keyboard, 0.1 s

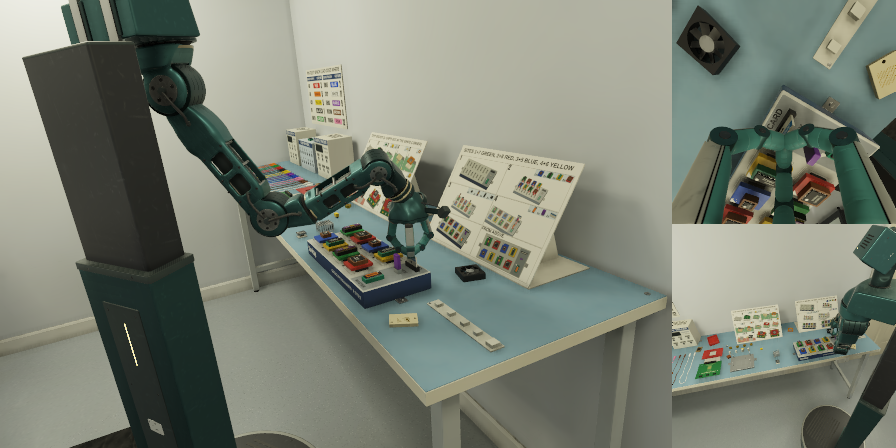R 134 430 977, 1 100 0, -92 1 -38, 0, tips 0 -6 136, 6 3 136, -6 3 136. Base. Camera 509, -4 32 95, 99 11 0

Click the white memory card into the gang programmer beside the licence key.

> f2 z17
